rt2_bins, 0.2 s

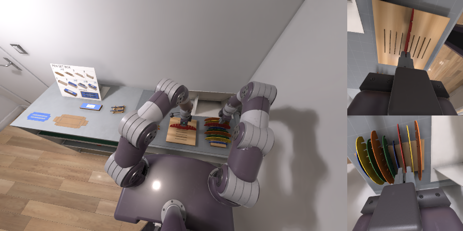R 501 -283 113, 0 0 -100, 100 0 0, 10. L 432 -3 117, 0 1 -100, -100 1 0, 1. Base. Camera 14 8 872, 54 8 -84, 15 -99 0

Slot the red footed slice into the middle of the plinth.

0 128 128 128 128 128 128 228 128 128 127 128 128 128 255 128 128 128
